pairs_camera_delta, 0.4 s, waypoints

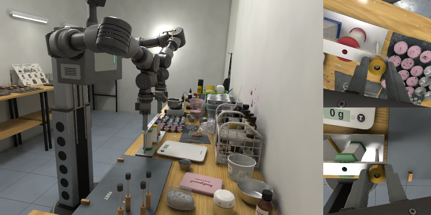R -74 86 972, -4 97 24, 4 24 -97, 25. L -12 17 1261, -4 97 23, 12 -23 97, 26. Base. Camera 461, 4 -97 -24

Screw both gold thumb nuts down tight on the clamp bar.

R: position x=-1 y=+1 z=+1 rotation rx=-1.8 ry=+49.2 rz=+12.0 grip=-25 | L: position x=+0 y=-1 z=+1 rotation rx=-1.7 ry=+50.7 rz=+12.1 grip=-26 | base forward=+0 left=+0 turn_left=+0.0
